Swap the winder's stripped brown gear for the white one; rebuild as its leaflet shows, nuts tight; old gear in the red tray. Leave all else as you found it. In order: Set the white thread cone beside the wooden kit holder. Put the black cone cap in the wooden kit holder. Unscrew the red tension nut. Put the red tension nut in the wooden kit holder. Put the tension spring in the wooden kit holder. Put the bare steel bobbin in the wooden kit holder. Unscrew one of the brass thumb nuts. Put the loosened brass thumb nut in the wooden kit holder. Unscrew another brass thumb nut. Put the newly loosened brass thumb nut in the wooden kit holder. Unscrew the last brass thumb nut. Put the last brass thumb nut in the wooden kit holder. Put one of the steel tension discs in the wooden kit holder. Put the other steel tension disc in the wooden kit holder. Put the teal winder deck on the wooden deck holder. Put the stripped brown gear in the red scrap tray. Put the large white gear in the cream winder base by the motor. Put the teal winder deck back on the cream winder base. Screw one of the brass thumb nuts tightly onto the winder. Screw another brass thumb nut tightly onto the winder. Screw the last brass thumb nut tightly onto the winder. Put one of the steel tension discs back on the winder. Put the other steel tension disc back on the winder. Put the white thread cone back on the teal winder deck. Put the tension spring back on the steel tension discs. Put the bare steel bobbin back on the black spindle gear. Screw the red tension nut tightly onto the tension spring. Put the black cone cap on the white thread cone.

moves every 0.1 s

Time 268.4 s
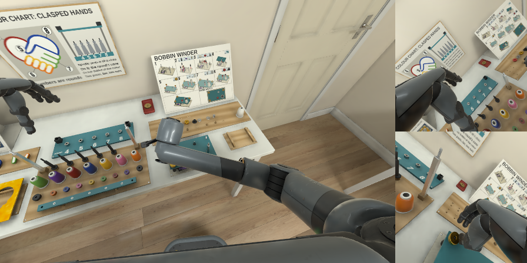C551 R467643349500600501468499595022t506533620i526572624m506572624r487540567e557607290 L391580327499600499511499401096t517513622i529394623m506393625r482393621e382588232 E495552

R481503504t517478504
R490504506t521480504 L495500497
R500504505t523483504
R510503500t517483502 L499500498
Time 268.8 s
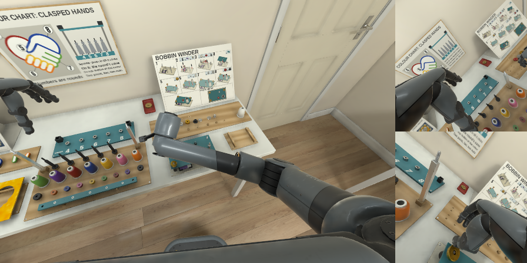C551 R465643354500600500466500594033t521522624i526572624m506572624r487540567e556605292 L391580327500600499511499401096t517513622i529394623m506393625r482393621e383588232 E495552

R520503495 L502499500
R520503489t504487500 L505499502
R516503483500501499500t496483501 L505498502
R508503480t491477503
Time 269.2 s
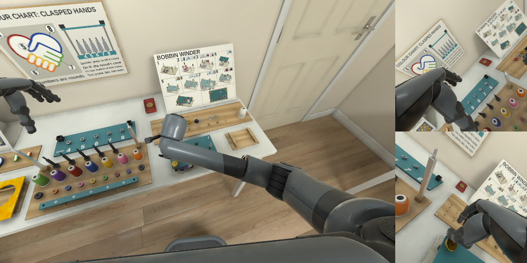C551 R470643351499600501468499595023t537532621i526572624m506572624r487540567e562607289 L392581328500600499511499401096t517513622i529394623m506393625r482393621e384587232 E495552

R499504480499500499500t486472504 L504497497
R494505488t483471503
R486501501t489496500 L502499500
R485501511t492512499e487492509 L498501501
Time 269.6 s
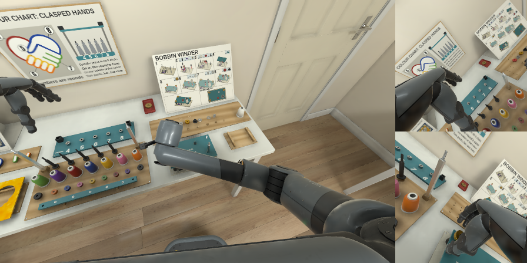C551 R466644348499600500469500595050t521505624i526572624m506572624r487540567e557608290 L392580328500600500511500401096t517513622i529394623m506393625r482393621e382587234 E495552

R489501515500499500500t496515499 L495502500
R500500515t498512499
R512499514t497511499 L501499498
R520499509t495509499
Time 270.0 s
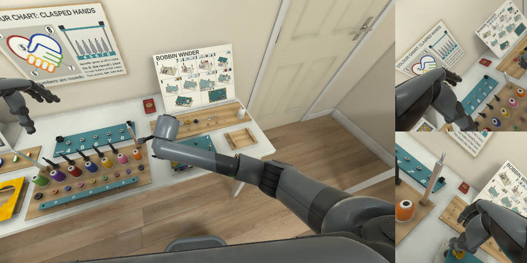C551 R464644352499600500468500595038t522517624i526572624m506572624r487540567e556605292 L392581327500600500511500401096t517513622i529394623m506393625r482393621e384588233 E495552

R524500503t492507499
R519502492t491499500
R511502483t494494501 L502500500
R499501481t496491501 L500500499
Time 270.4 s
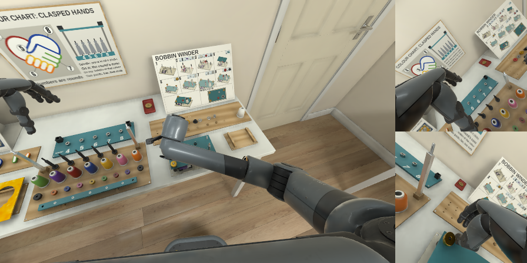C551 R471644351499600500468500595026t514529622i526572624m506572624r487540567e561607289 L392581327500600499511499401096t517513622i529394623m506393625r482393621e383588232 E495552

R489501484t499491501
R482500491t502492501
R479500499t506496501 L498500500
R483500509t508502501
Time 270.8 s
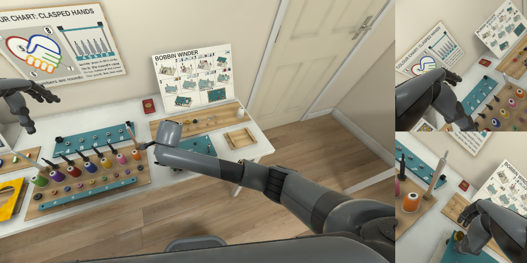C551 R465645347500600500468500595042t510513624i526572624m506572624r487540567e557608290 L391580327500600500511500401096t517513622i529394623m506393625r482393621e383588233 E495552

R490500516t508508500
R502499519t505511499
R513499518t502511499e508495507 L502500501
R520500509t499507499
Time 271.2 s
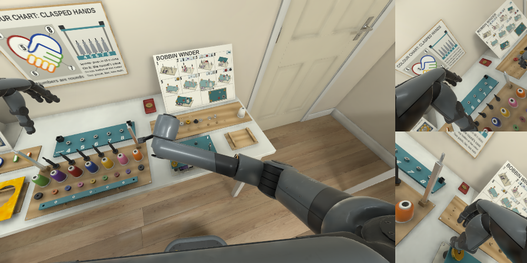C551 R465644353499600500468500595033t522522623i526572624m506572624r487540567e556605292 L392581327500600500511500401096t517513622i529394623m506393625r482393621e384588233 E495552

R523501500 L503499501
R518501490t495498500
R511502483t495494501
R499502481t496490502
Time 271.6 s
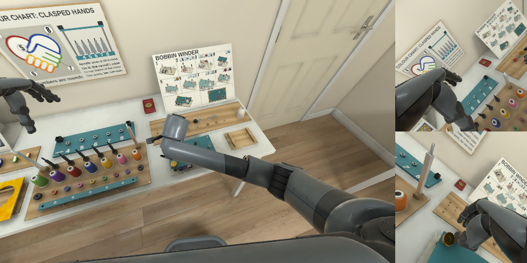C551 R471644351499600500468499595023t517532621i526572624m506572624r487540567e562607290 L392580328500600499511499401096t517513622i529394623m506393625r482393621e383588233 E495552

R490501481t498487503 L499500498
R490500481t501487502 L498500498
R496500483t505492501
R500500490t504499500 L498500499
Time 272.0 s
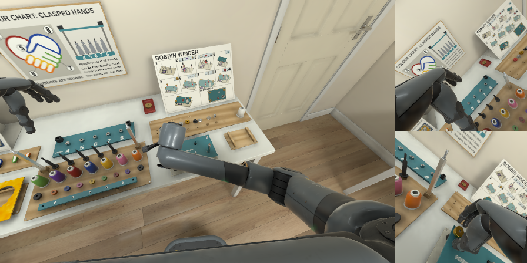C551 R469644344499600500468500595037t515518624i526572624m506572624r487540567e562609288 L392580327500600500511500401096t517513622i529394623m506393625r482393621e383588233 E495552

R502500497t502503500 L501500500
Rt501504500
hold
hold
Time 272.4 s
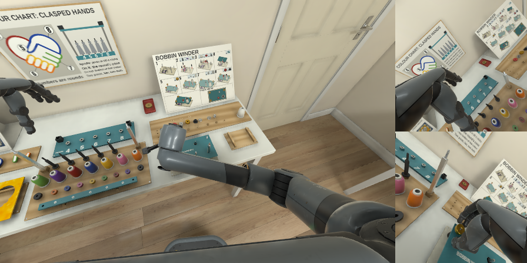C551 R470644343499600500468500595034t517521624i526572624m506572624r487540567e562609287 L392580327500600500511500401096t517513622i529394623m506393625r482393621e383588233 E495552

hold
R498500506
R496500512
R490499510
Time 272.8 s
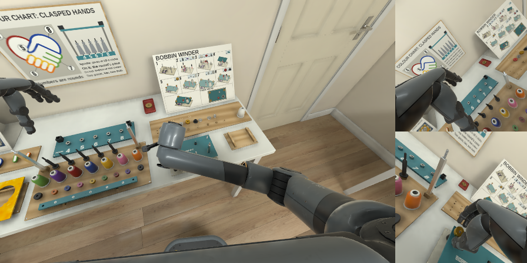C551 R469644346499600500468500595035t517520624i526572624m506572624r487540567e560608288 L392580327500600500511500401096t517513622i529394623m506393625r482393621e383588233 E495552

R486500507
R487500510t500505499
R493499515t501508499
R502500517t500510499
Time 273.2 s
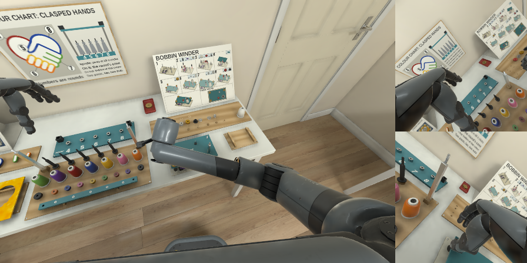C551 R464644350499600500468500595039t519516624i526572624m506572624r487540567e555607291 L392580327500600500511500401096t517513622i529394623m506393625r482393621e383588233 E495552

R512500516t498510499e507494506
R519501509t496507499
R523501501t492504499 L503499501
R518502491t493497500
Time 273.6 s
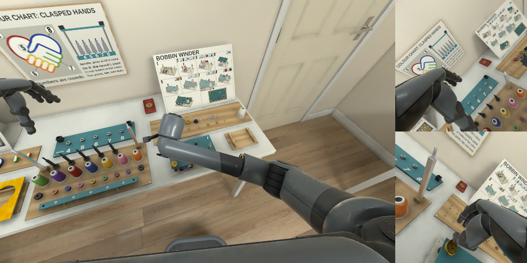C551 R469644353499600500468500595023t519532622i526572624m506572624r487540567e560606291 L392581327500600499511499401096t517513622i529394623m506393625r482393621e383588233 E495552

R510502485t495493501
R498501483t498491501
R488500485t500491501 L498500499
R482500492t502493501
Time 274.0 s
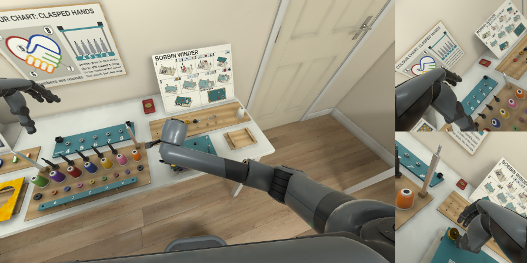C551 R470644348500600500468500595033t510522623i526572624m506572624r487540567e561608289 L392580327500600500511500401096t517513622i529394623m506393625r482393621e383588233 E495552

R480500499t506496501
R483500508t508502501 L498501499
R490499515t507507500
R501500518t504511500
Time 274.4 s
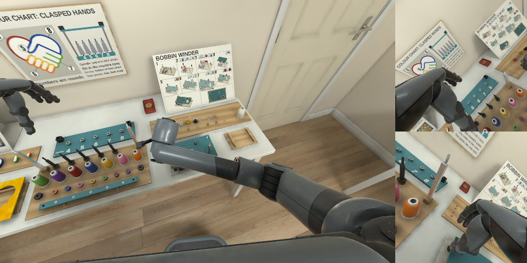C551 R463644350499600500468500595042t518513624i526572624m506572624r487540567e555607291 L391581327500600500511500401096t517513622i529394623m506393625r482393621e383588233 E495552

R512500517t501512499 L502500502
R519500510t499510499
R523501502500500499500t495506499
R519501491t494499500e518503496 L502499501
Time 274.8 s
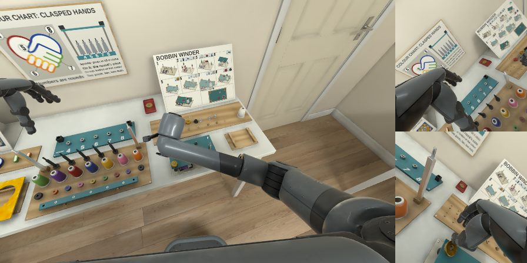C551 R469644354499600500468500595025t522530622i526572624m506572624r487540567e559606291 L392581327500600499511499401096t517513622i529394623m506393625r482393621e383588233 E495552

R511501484t494495501
R499502482t496491502 L500499499
R488502483t498489502
R481501489t501489502 L498500498
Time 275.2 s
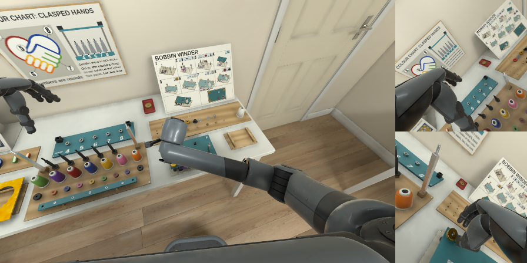C551 R470644348500600500468500595031t511524623i526572624m506572624r487540567e561608289 L392580328500600500511500401096t517513622i529394623m506393625r482393621e382588233 E495552

R478500498t505493501
R482499508t508500500
R489500516t507506500
R501500518t504510499
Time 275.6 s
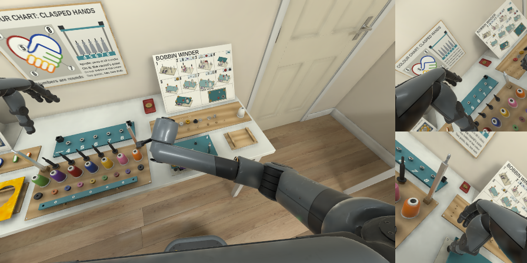C551 R463644350500600500468500595043t518512624i526572624m506572624r487540567e555606291 L391580327500600500511500401096t517513622i529394623m506393625r482393621e383588233 E495552

R513500516t501511499
R519500509t498509499
R523500502 L503499501
R519501491t493499500e519503495
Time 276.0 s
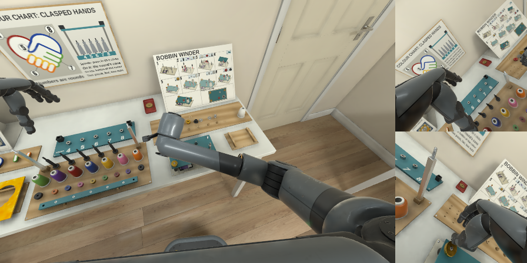C551 R469644354500600500468500595026t522529622i526572624m506572624r487540567e559606291 L392580328500600500511500401096t517513622i529394623m506393625r482393621e383588233 E495552

R511502484t494495501
R499502481t495491502
R489501483t498489502 L499500498
R481501490t501489502 L498500498
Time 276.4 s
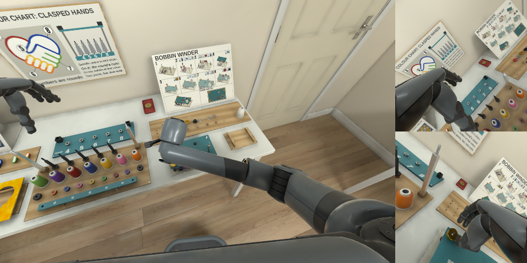C551 R470644348500600500468500595031t511524623i526572624m506572624r487540567e561608289 L392580328500600500511500401096t517513622i529394623m506393625r482393621e382588233 E495552

R478500498t505494501
R482499508t508501500 L497501500
R489500516t507507500 L498501500
R501500519t504509499
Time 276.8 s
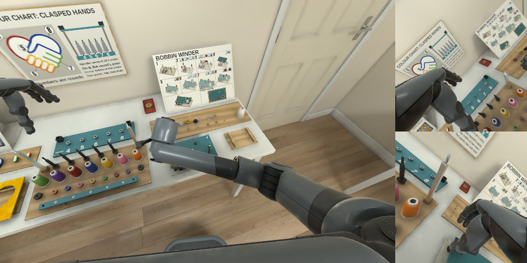C551 R463644350500600500468500595042t518513624i526572624m506572624r487540567e555606291 L391580327500600500511500401096t517513622i529394623m506393625r482393621e383588233 E495552

R513500517t501510499 L502500501
R520500509t498507499
R524500501t495506499 L503499501
R522501493t489503500
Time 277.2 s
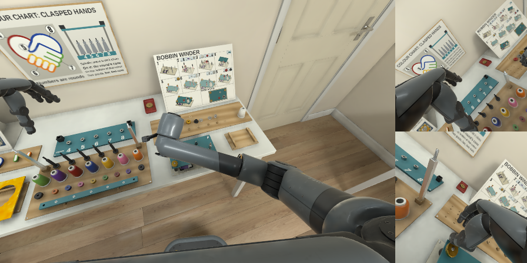C551 R469643354499600500468500595026t524529622i526572624m506572624r487540567e559606291 L392581327500600500511500401096t517513622i529394623m506393625r482393621e384588233 E495552

R514503485t491496501e515504494 L503499501
R501502482t492489502
R489501482t496489502
R480500489t499489502 L497500498
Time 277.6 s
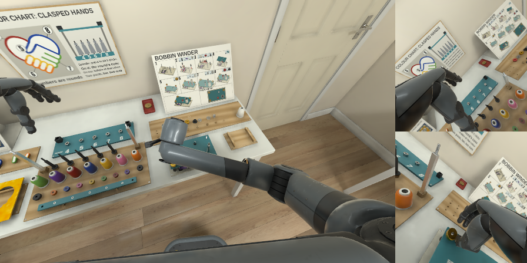C551 R470644348500600500468500595030t510525623i526572624m506572624r487540567e561608289 L392580328500600499511500401096t517513622i529394623m506393625r482393621e382588233 E495552

R477500498t504492501
R482499509t507499501 L498501499
R489499516t508506500
R501500519t505510500 L500500501
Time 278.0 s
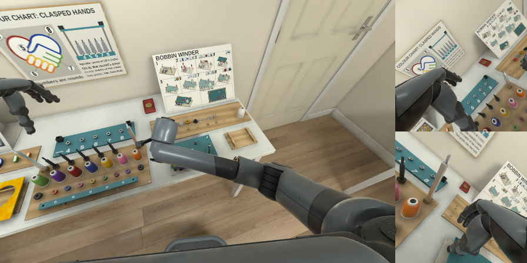C551 R463644350500600500468500595044t517511624i526572624m506572624r487540567e555606291 L391580327500600500511500401096t517513622i529394623m506393625r482393621e383588233 E495552

R513501517t502512499
R520500509t499510499 L502499501
R524500502t495509499 L503499501
R523500496
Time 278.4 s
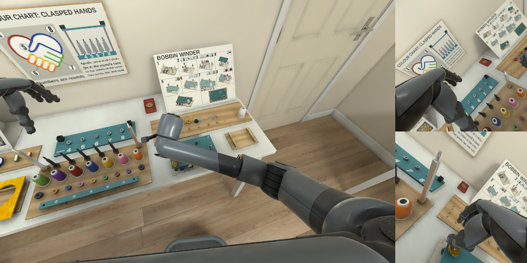C551 R467644352499600499468500595032t531523623i526572624m506572624r487540567e559607291 L392580327500600500511500401096t517513622i529394623m506393625r482393621e384588233 E495552

R520501491t486503499e518503495 L504499502
R512501488t482498500e511502496
R506500487t480490502 L506498501
R507500486t479484503
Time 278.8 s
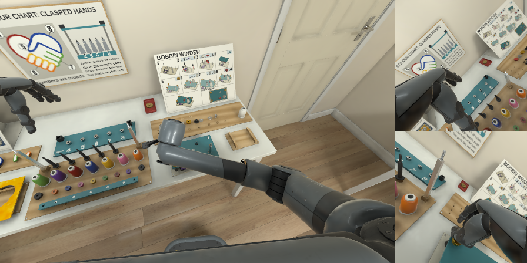C551 R468644347499600500469499595016t529539619i526572624m506572624r487540567e561608288 L392581328500600499511499401096t517513622i529394623m506393625r482393621e384587233 E495552

R511500485t479478503 L504497497
R513502489t478473503 L503497497
R511504497t478476501 L503498498
R500501500t499495501 L500500500
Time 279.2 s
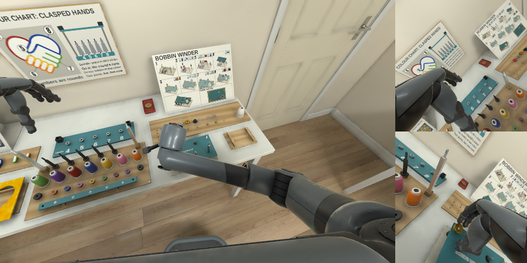C551 R470644344500600500468500595039t506516622i526572624m506572624r487540567e562609288 L392580328500600500511500401096t517513622i529394623m506393625r482393621e382588234 E495552

Rt509504501
R496500500t512508501 L496501498
R498499499
hold
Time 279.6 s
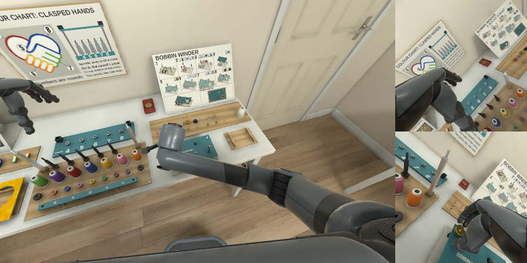C551 R470644343500600500468500595035t515520624i526572624m506572624r487540567e562609287 L391580327500600500511500401096t517513622i529394623m506393625r482393621e384588233 E495552

hold
R501500501
R501500500 L500501502
R501499500500496500500t501505500i500497500m500496500
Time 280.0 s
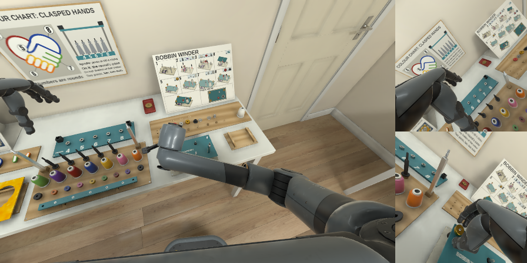C551 R470644343500600500468500595034t516521624i526572624m506572624r487540567e562609287 L391580327500600499511499401096t517513622i529394623m506393625r482393621e383588233 E495552

R501500500500488500500 L501499500
R502500500500476500500i500497500m500496500
R502500501500462500500t500504500i500497500m500496500e528481516
R501500501500464501500t500504500i500497500m500496500
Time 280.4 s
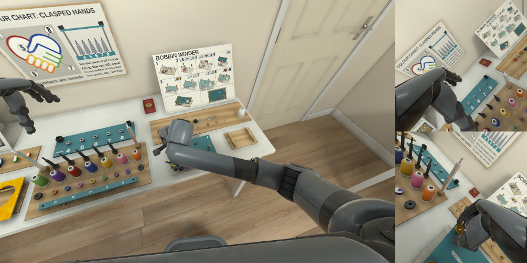C551 R470644343501600500436500577025t517526624i525568624m506567624r487540567e569605291 L392580327500600500511500401096t517513622i529394623m506393625r482393621e383588233 E495552

R501499501500481501500t500504500i500497500m500496500
Rt500504500i500501500m500499500
R500500499t500504500m500501500
Rt501508498i500496500m500496499
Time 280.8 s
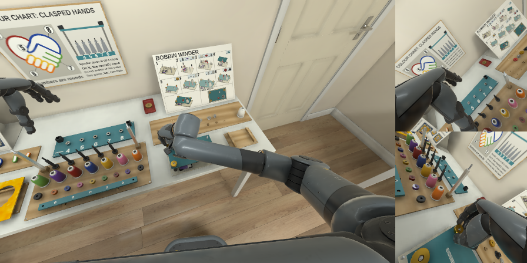C551 R470644344500600501424499565020t517530624i525568624m506565624r487540567e572602293 L392580327500600500511500401096t517513622i529394623m506393625r482393621e383588233 E495552

Rt503525491i499487497m500487495r500500497
R500500500499507500500t505538481i498479493m500479490
R499500499499520500500t506538480i498479492r500500497
R499500499500529500500t505534483i498481493m500483492r500500497
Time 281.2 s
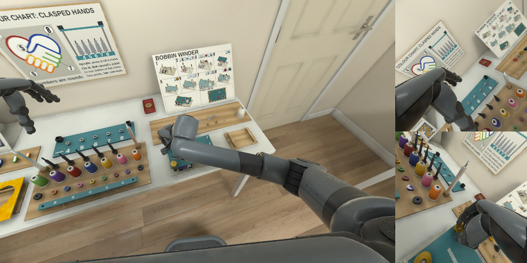C551 R470644343500600500434500575014t516533623i525566624m506561624r487540564e570604291 L391580327500600499511500401096t517513622i529394623m506393625r482393621e383588233 E495552

R498499499501532500500t507538479i498478491m500482490r500500497
R498499500501525500500t508542475i498476490m500480489r500500497
R498499500500512500500t509543473i498475489m500479488r500500497
Rt510543473
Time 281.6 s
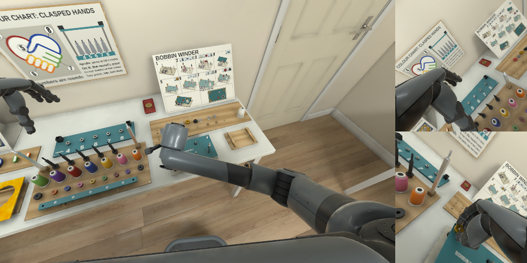C551 R470644343499600500464500593013t514534622i525565624m506562623r487540560e563609287 L392580327500600500511500401096t517513622i529394623m506393625r482393621e383588233 E495552

Rr500501497
Rt512543474i498476490
R499499500500508500500
R499498500500521500500r500501499
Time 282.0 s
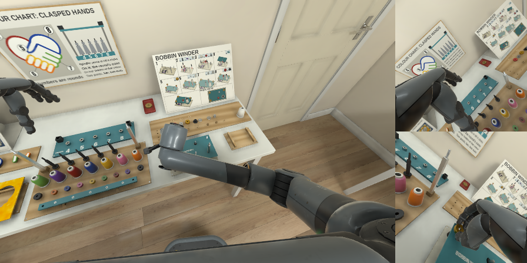C551 R470644343499600500469500595013t515534622i525566624m506561623r487541557e562609287 L391580327500600500511500401096t517513622i529394623m506393625r482393621e383588233 E495552

R498498500501530500500e472504495
R497498501501533500500
R498498501500526500500
R498498501500513500500
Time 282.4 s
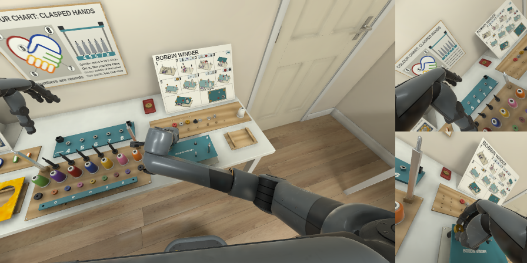C551 R470645343499600500511500599013t515533622i525566624m506561623r487542557e550612284 L392580327500600500511500401096t517513622i529394623m506393625r482393621e383588233 E495552

hold
hold
R498498501501514500500
R498498502501528500500e471496499
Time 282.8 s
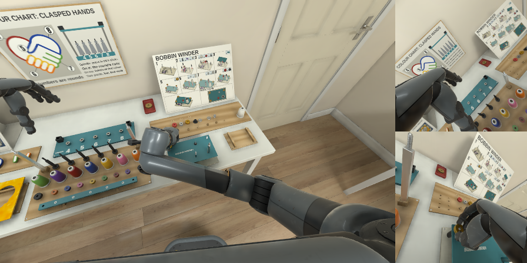C551 R469645343499600500523500597013t515533622i525566624m506561623r487542557e546612283 L391580327500600500511500401096t517513622i529394623m506393625r482393621e383588233 E495552

R498498502500533500500e471489508
R498498502500531500500e475485514
R499498502500519500500t512544474i498475490m500479489r500501500
R499497502501507500500
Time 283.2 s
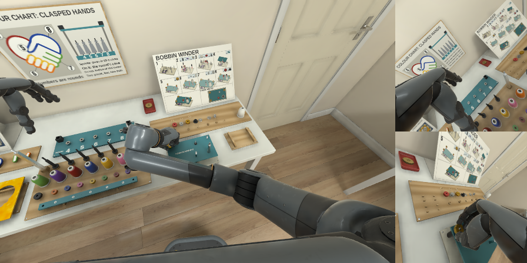C551 R469644343499600500559501581013t514533622i525565624m506561623r487542557e537607286 L392580327500600500511500401096t517513622i529394623m506393625r482393621e383588233 E495552

hold
hold
R499498502500500500500t510535483i498481493m500484492
Rt503513496i499493498m500494498
Rt500499500i500501500m500501500
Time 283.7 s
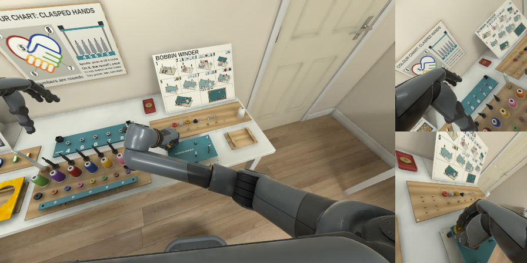C551 R469644343500600500560500580014t515532623i525566624m506561624r486543557e536607286 L391580327500600500511500401096t517513622i529394623m506393625r482393621e383588233 E495552

Rm500501500
Rt500500499i500502500m500502499
Rt500500499i500503500m500502499
Rt501496500i500505500m500505500r500499501
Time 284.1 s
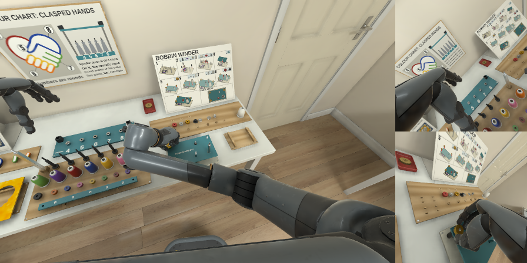C551 R469644343500600500560500580020t514529623i525568624m506564624r486543557e536607286 L392580327500600500511500401096t517513622i529394623m506393625r482393621e383588233 E495552

Rt502494500m500505500r500499505
R501500500500497500500t503494501i500501500m500505501r500497507
R501500500500479500500t502498501i500498501m500501501r500498507e524502506
R501501500500461500500r500499505
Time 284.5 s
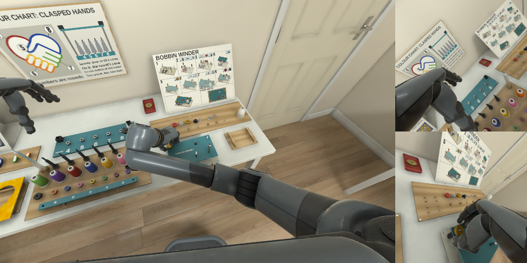C551 R469644344500600500549500587030t517523623i526571625m506570624r487540563e541607287 L392580327500600500511500401096t517513622i529394623m506393625r482393621e383588233 E495552

R503501500499452500500i500498500
R503501499499450500500t500501500e552494511
R501500499500450500500r500500501
R501500500500451500500
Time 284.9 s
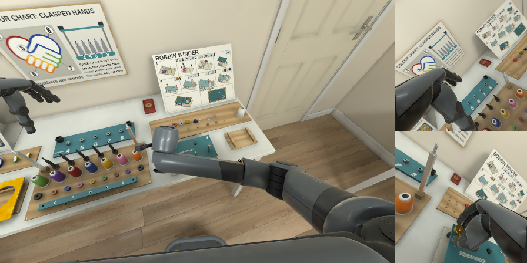C551 R469644343500600500487500599028t517524624i525569625m506569625r487540566e561605292 L391580327500600500511500401096t517513622i529394623m506393625r482393621e383588233 E495552

R501500500499451500500e540478515
R502500500499454501500
R502499501499471502500
hold
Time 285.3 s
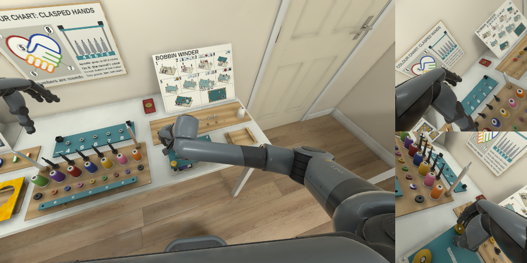C551 R470644343500600500426500567028t517525624i526569625m506569625r487540567e574597298 L391580327500600500511500401096t517513622i529394623m506393625r482393621e383588233 E495552

R500499500500498500500
hold
hold
hold
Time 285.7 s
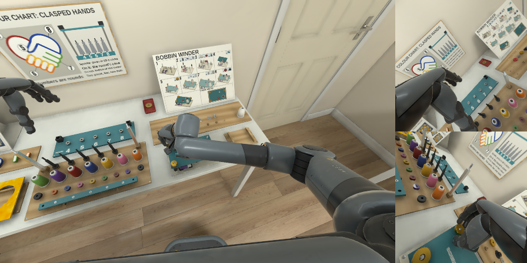C551 R470644343500600500424500565028t517525624i526569625m506569625r487540567e575596298 L392580327500600500511500401096t517513622i529394623m506393625r482393621e383588233 E495552

hold
hold
R500500500
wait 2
Rt500503500i500498500m500497500
Rt500505500i500495500m500495500
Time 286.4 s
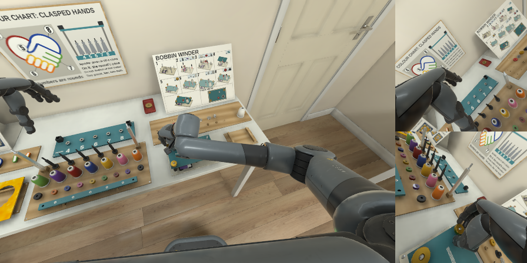C551 R470644343500600500424500566026t517525624i525569625m506568625r487540567e575596298 L392580327500600500511500401096t517513622i529394623m506393625r482393621e383588233 E495552

Rm500495500
Rt500504500i500501500m500495500
Rt500504500i500501500m500499500
Rt500500499i500498500m500499500
Rt502518494i499488497m500490496r500500499
